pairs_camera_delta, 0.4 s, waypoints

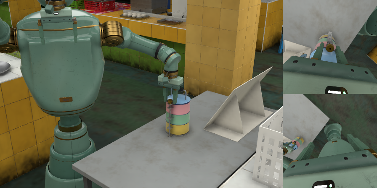R -312 -204 1327, 1 92 40, -98 9 -17, 110. L 137 29 1657, 2 91 40, -84 -21 51, 38. Base. Camera 1661, -1 -92 -40

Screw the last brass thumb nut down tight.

R: position x=+0 y=+1 z=+0 | L: position x=-1 y=+0 z=+0 rotation rx=-0.3 ry=-1.4 rz=-0.6 grip=-1 | base forward=+0 left=+0 turn_left=+0.0
